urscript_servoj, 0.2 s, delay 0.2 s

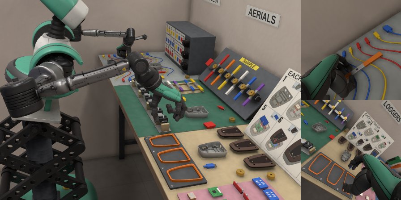R joints 92 117 -61 114 103 -67 -1, 397 -502 172, 0 0 -100, 100 2 0, 51, tips 16 14 124, 24 79 125, 6 80 125, -10 40 66, -21 39 60. L joints 83 73 -73 81 49 -98 106, 509 587 -4, 0 0 -100, 18 -98 0, 2, tips 18 -34 106, 19 -57 108, 6 -45 63, -10 -42 56, -22 -41 51. Torso joints 156. Base. Camera 64 -1384 670, 27 86 -42, 96 -28 4
servoj([1.6044, 2.0343, -1.0637, 1.9944, 1.7974, -1.1757, -0.0115]) # right
rq_move(120) # right
set_thumb([0.016, 0.014, 0.124]) # right
set_index([0.024, 0.079, 0.125]) # right
set_middle([0.006, 0.080, 0.125]) # right
set_ring([-0.010, 0.040, 0.066]) # right
set_little([-0.021, 0.039, 0.060]) # right
servoj([1.4538, 1.2778, -1.2696, 1.4130, 0.8589, -1.7080, 1.8520]) # left
rq_move(250) # left
set_thumb([0.018, -0.034, 0.106]) # left
set_index([0.019, -0.057, 0.108]) # left
set_middle([0.006, -0.045, 0.063]) # left
set_ring([-0.010, -0.042, 0.056]) # left
set_little([-0.022, -0.041, 0.051]) # left
set_torso([0.156])
set_base([0.000, 0.000, 0.0000])

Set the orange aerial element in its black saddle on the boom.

set_little([-0.022, 0.039, 0.059]) # right
servoj([1.4895, 1.3109, -1.2307, 1.5426, 0.8634, -1.7832, 1.8116]) # left
rq_move(255) # left
set_thumb([0.018, -0.042, 0.102]) # left
set_index([0.021, -0.048, 0.102]) # left
set_middle([0.006, -0.045, 0.062]) # left
set_ring([-0.010, -0.043, 0.056]) # left
set_little([-0.021, -0.042, 0.051]) # left
set_base([0.000, 0.000, 0.0002])
